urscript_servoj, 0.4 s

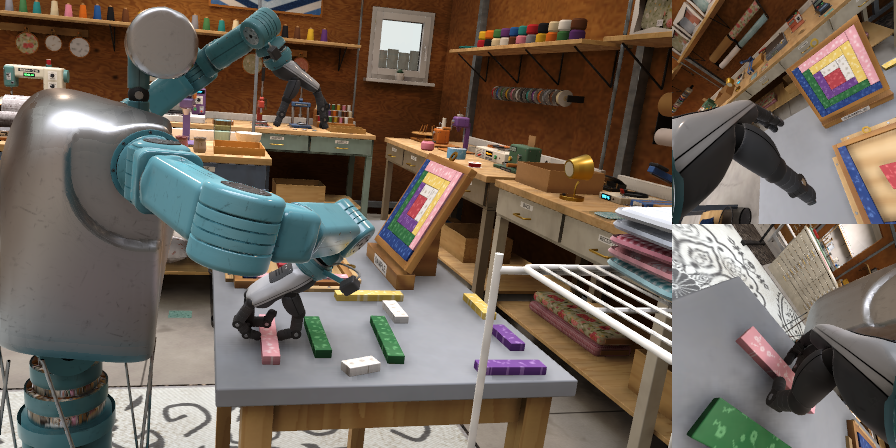R joints 101 93 -99 132 118 -92 -126, 262 -333 3, 7 18 -98, -94 35 0, 13, tips 17 26 106, 18 65 107, 6 44 73. L joints 138 33 -80 103 88 -98 70, 510 114 312, 0 0 -100, -100 0 0, 96, tips 15 12 123, 21 -106 124, 4 -106 125. Torso joints 177. Base. Camera -106 -1160 411, 48 85 -23, 87 -48 8
servoj([1.7624, 1.6237, -1.7267, 2.3043, 2.0657, -1.6056, -2.1990]) # right
rq_move(221) # right
set_thumb([0.017, 0.026, 0.106]) # right
set_index([0.018, 0.065, 0.107]) # right
set_middle([0.006, 0.044, 0.073]) # right
servoj([2.4024, 0.5694, -1.4002, 1.8035, 1.5438, -1.7134, 1.2278]) # left
rq_move(0) # left
set_thumb([0.015, 0.012, 0.123]) # left
set_index([0.021, -0.106, 0.124]) # left
set_middle([0.004, -0.106, 0.125]) # left
set_torso([0.177])
set_base([0.000, 0.000, 0.0000])

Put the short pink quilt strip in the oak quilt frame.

servoj([1.7673, 1.6255, -1.7193, 2.3062, 2.0741, -1.6141, -2.1943]) # right
rq_move(255) # right
set_thumb([0.018, 0.032, 0.105]) # right
set_index([0.019, 0.059, 0.106]) # right
set_middle([0.006, 0.044, 0.069]) # right
set_base([0.000, 0.000, -0.0001])
